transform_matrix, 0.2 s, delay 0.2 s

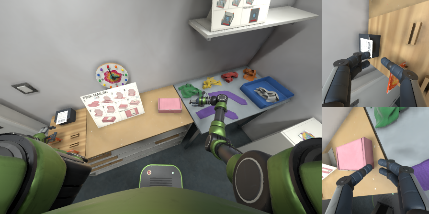R 649 -262 922, 37 45 -82, 2 -88 -47, 13, tips 0 -16 146, 12 15 147, -12 15 147. L 374 780 945, 76 21 -62, -59 -19 -79, 24, tips 0 21 145, 12 -20 146, -12 -20 146. Base. Camera 104 3 1686, 55 1 -83, 1 -100 0
right matrix: 0.930 0.024 0.366 0.649 -0.153 -0.882 0.446 -0.262 0.333 -0.471 -0.817 0.922; gripper: 0.013; thumb: 0.000 -0.016 0.146; index: 0.012 0.015 0.147; middle: -0.012 0.015 0.147
left matrix: 0.286 -0.588 0.757 0.374 -0.958 -0.192 0.213 0.780 0.020 -0.786 -0.618 0.945; gripper: 0.024; thumb: 0.000 0.021 0.145; index: 0.012 -0.020 0.146; middle: -0.012 -0.020 0.146
base: 0.000 0.000 0.000

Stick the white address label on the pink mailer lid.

right matrix: 0.930 0.023 0.366 0.649 -0.154 -0.881 0.447 -0.262 0.333 -0.472 -0.816 0.922
left matrix: 0.280 -0.595 0.754 0.371 -0.960 -0.174 0.219 0.792 0.001 -0.785 -0.620 0.946; index: 0.012 -0.019 0.146; middle: -0.012 -0.020 0.147
